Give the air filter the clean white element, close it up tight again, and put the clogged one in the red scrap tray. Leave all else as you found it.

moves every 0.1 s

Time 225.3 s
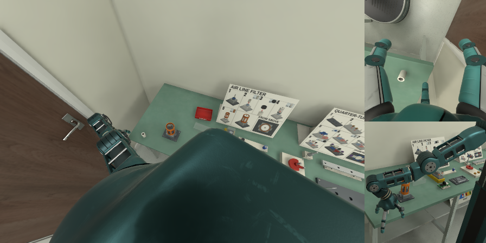C561 R402693314500600500419500559148t500416653i573542653m427542653e433611284

hold
R500497500e500497500
R500490500e500491500
R500484500e500484500
R500482500e500481500
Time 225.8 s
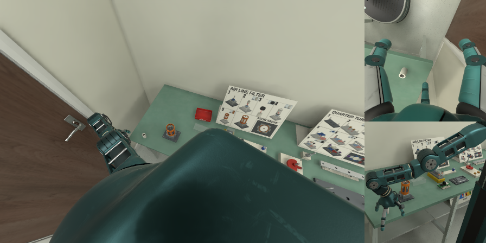C561 R402693314500600500419500559148t500416653i573542653m427542653e434612284

R500486499e500485500
Re500493500
R500499500
hold
hold
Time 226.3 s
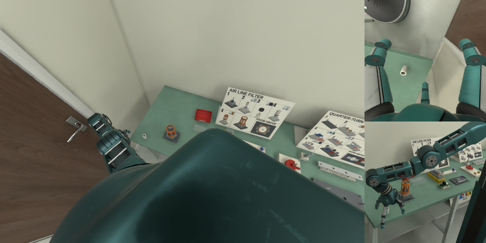C561 R402693314500600500419500559148t500416653i573542653m427542653e433610284

hold
R496493506503503500500t500503500i497498500m503498500
R491485515506506500500t500509500i493496500m507496500
R485474526511511501500t500512500i490494500m510494500
R481466534515515502500t500510500i491495500m509495500
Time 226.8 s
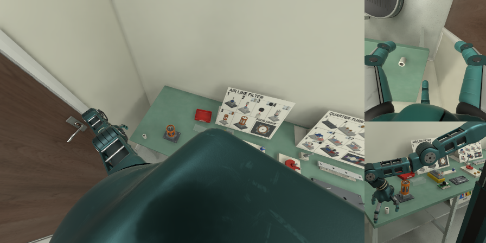C561 R398685322500599512427492568130t500427653i564537653m436537653e432607285

R482463536517518503500t500507500i491495500m509495500
R484463535517520503500t500505500i491495500m509495500
R488462533517525503500t500505500i491495500m509495500
R492460533518529503500t500506500i491495500m509495500
R498464530517532503500t500507500i491495500m509495500
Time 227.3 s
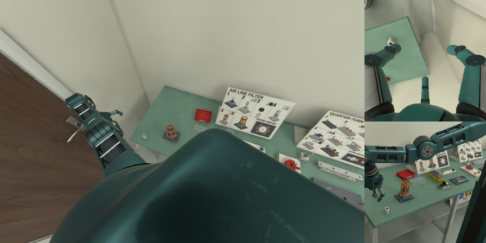C561 R391665341508591541463464586103t500436653i550529653m450529653e429600288

R503469525516534504500t500508500i490494500m510494500
R508478520514535505500t500508500i491495500m509495500
R512487515512534506500t500508500i496498500m504498500
R515495510511535507500t500508500i497498500m503498500
R517502505510536507500t500508500
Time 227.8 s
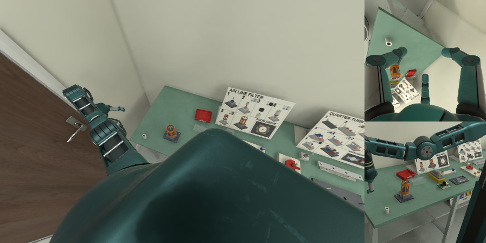C561 R397656350529582549523444579080t500449653i541524653m459524653e431601290

R518509500508537508500t500508499i485492497m514492497
R519514497506537509500t500501500i499500500m501500500
R520518495504537510500t500501500
R519520493504536510500
R517521491503535511500
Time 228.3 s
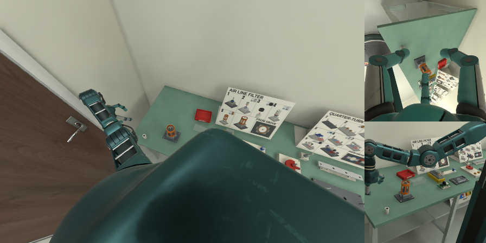C561 R407664348543584534571446544074t500454653i539522653m461522653e439612288

R514521490502534513500
R512521491501534515500
R509520491500534516500
R506517493499534517500
R503513495499533518500
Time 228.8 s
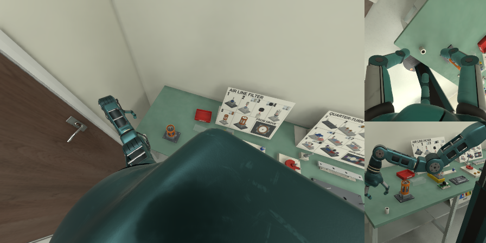C561 R412675342530595507595472484075t500454653i540523653m460523653e450624283

R501508499500532520500
R498503501500530520500
R497498503500524518500
R497496504500517514500
R497497503500509507500
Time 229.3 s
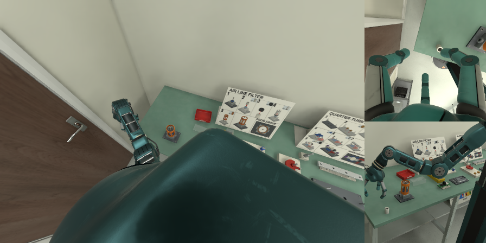C561 R410676343500600500583500444075t500454653i540523653m460523653e459632279

R499499501500503502500
hold
R500501500
hold
B499500499
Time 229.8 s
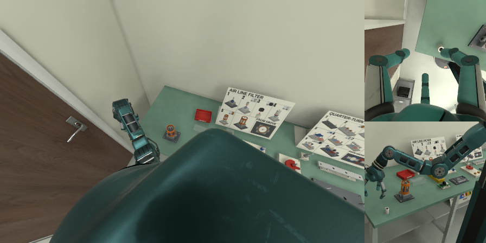C561 R410676343500600500582500443075t500454653i540523653m460523653e459632279

B491500490
B478501474
R503498499 B462501456
R507496498 B451502445
B444503437
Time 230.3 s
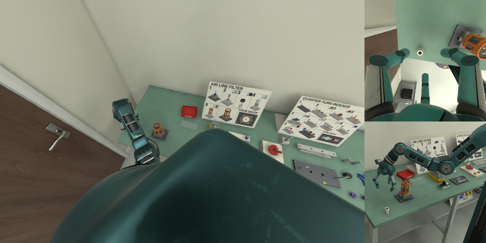C561 R411676343500600500582500443075t500454653i540523653m460523653e456632279

R505497498 B444503435
B450503443
B461502456
B475501473
R494503501
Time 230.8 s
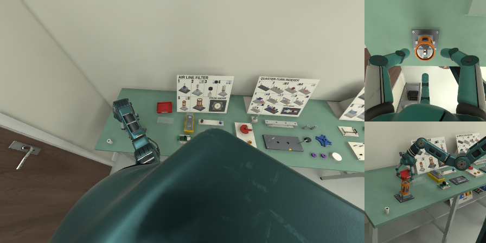C561 R410675344499600500582501443075t500454653i540523653m460523653e458632280

R494502501
hold
hold
hold
hold
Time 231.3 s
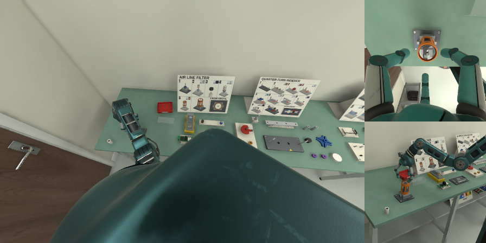C561 R410676343500600500582500443075t500454653i540523653m460523653e460632278

R503508500
R503518502
R502522503
R501520502
R501519500
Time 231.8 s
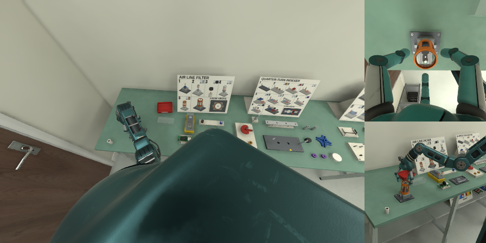C561 R411683344500600500582500443075t500454653i540523653m460523653e461633278

R501517499
R500511499
hold
hold
hold
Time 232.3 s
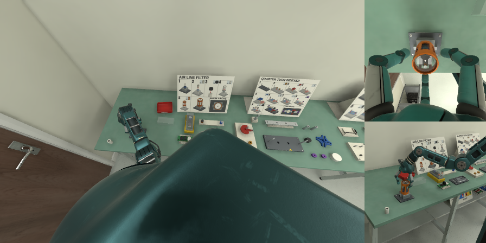C561 R411688344500600500582500443075t500454653i540523653m460523653e460633278

Rt500503500i497498500m503498500
Rt500505500i495497500m505497500
Rt500505500
Rt500505500i495497500m505497500
Rt500505500i495497500m505497500
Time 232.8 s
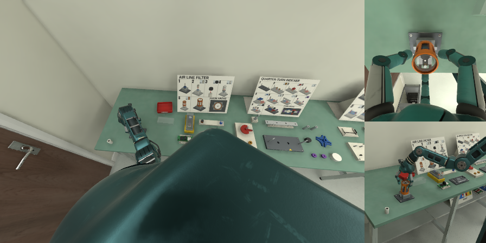C561 R411688344500600500582500443062t500461653i534520653m466520653e460633278

Rt500506500i495497500m505497500
Rt500506500i495497500m505497500
Rt500506500i499499500m502499500
Rt500504499i494497498m506497498
Rt500510497i486492495m514492495
Rt500516494i478488491m522488491
Rt500517494i478487491m522487491
R500498500
R500494500
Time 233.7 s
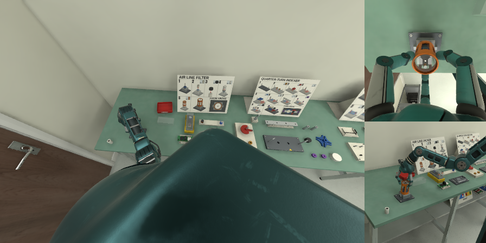C561 R411688344500600500582500443052t500466653i530517652m470517652e461633278

R500487500
R500476499
R500469499
R500463500
R500460500
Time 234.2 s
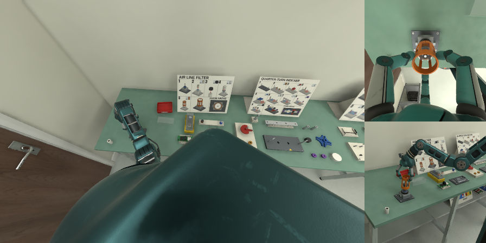C561 R411676344500600500582500443052t500466653i530517652m470517652e460632279

R502459500500501500500
R507462498499502500500
R521475493499504499500
R535489488500505499500
R547500484500507500500
